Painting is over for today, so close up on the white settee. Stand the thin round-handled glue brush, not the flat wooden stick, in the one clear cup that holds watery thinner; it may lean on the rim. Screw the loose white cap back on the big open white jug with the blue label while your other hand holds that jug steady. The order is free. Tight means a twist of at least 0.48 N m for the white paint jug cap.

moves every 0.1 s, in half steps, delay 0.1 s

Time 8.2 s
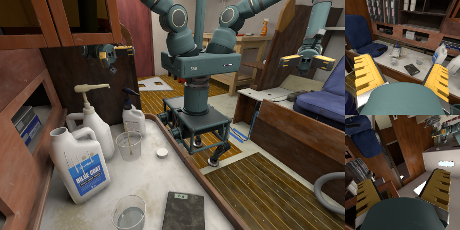C530 R453523401582507444556481580087e433439440 L611528387437507422423506563087e649449462

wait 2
R501504497499500503500
R501512493499500507500
R503520490497502514500
R506528487497502519500
R506534483496502523500e497504499
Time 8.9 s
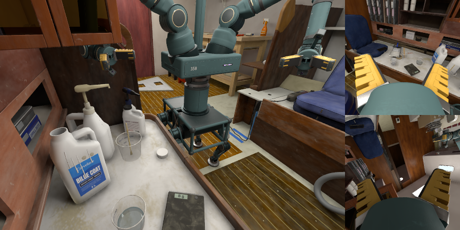C530 R454526400581512443558487580087e433439440 L611528387437507422423506563087e649449462

R504540479494502528500e496506500
R503546480494500533500e497506497
R504550477495500536500e498506494
R503556475495498541500e498506494
R502560478494496545500e498508494
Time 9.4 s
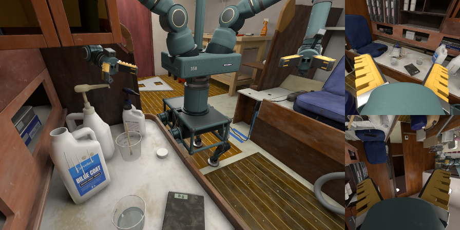C530 R455537395576529442559506580087e432441439 L611528387437507422423506563087e649449462

R498564479496494549500e499508492
R497562482499492550500e499508492
R496562484499488552500e497508493
R496562489502484553500e497510493
R493558492504482552500e498510490
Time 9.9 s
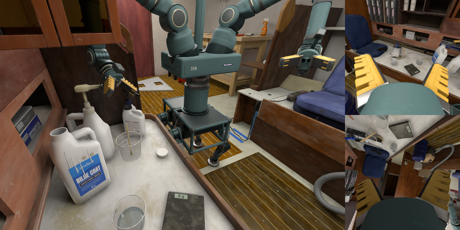C530 R454556389558561446541535584087e431444436 L611528387437507422423506563087e649449462

R490554497506480552500e500510489
R490552502509476550500e498510490
R490546508513474549500e499512492
R489540511515472548500e499510492
R487534516518470545500e499510492
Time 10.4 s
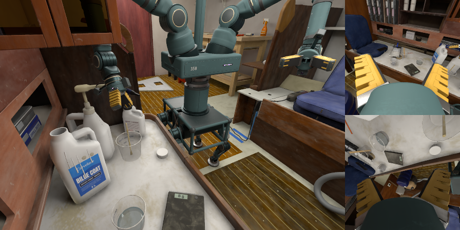C530 R452570389533587462503539592087e430448434 L611528387437507422423506563087e649449462

R489528520520468539500e498510490
R490522523521468537500e498512490
R490514523522468532500e499510492
R490510523525468529500e499510492
R493506525526470526500e499510492
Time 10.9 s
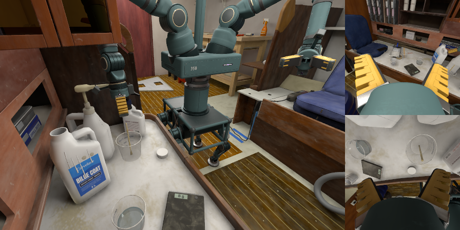C530 R449576395508599486464516592087e430451432 L611528387437507422423506563087e649449462

R494502524523474521500e500510494
R494498524522474517500e500508494
R495496519519478516500e500506494
R496494517519480514500e499504496
R497494514516484509500e500508496
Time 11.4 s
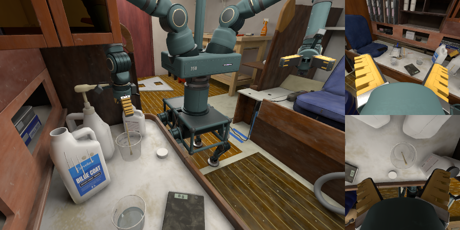C530 R447576401491599507442489581087e430453430 L611528387437507422423506563087e649449462

R496496512513488506500e499502498
R497498508509492505500e499504498
R500498504506494504500
hold
hold
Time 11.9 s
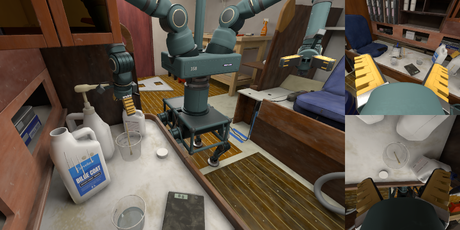C530 R447575403485598515436479574087e429454429 L611528387437507422423506563087e649449462

hold
R500504500 L500504500
R500514500e498514501 L500514500e500514500
R500528500e499530503 L500530500e500530500
R500536500e501536502 L500538500e498538501
R500532500e501532502 L500532500e498532501
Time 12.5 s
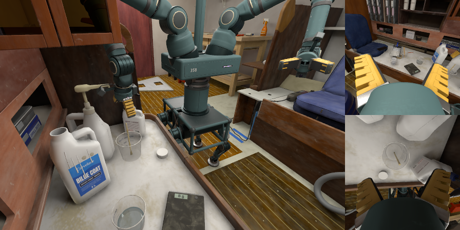C530 R447579403485598515436479574087e429457429 L611531387437507422423506563087e649452462

R500520500e500518500 L500518500e501518502
R500506500
hold
hold
hold
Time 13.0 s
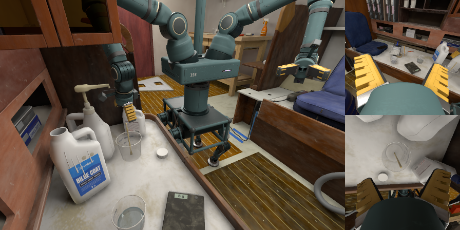C530 R447583403485598515436479574087e430462429 L611536387437507422423506563087e649457462

R500502500498500501460
R496508501494500496460
R495518504491500493460
R494532507489500489500
R494542507487500488460
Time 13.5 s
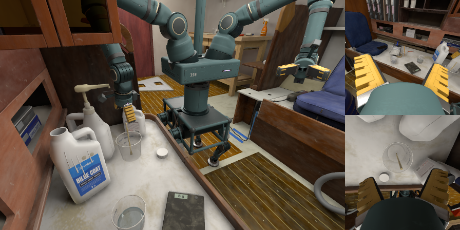C530 R446586404488599510435485575076e428463430 L611536387437507422423506563087e649457462

R493550505490500491476
R496552501494500496500e475552508
R500552500e482554499
R500548500e486548497
R500536500e490538497
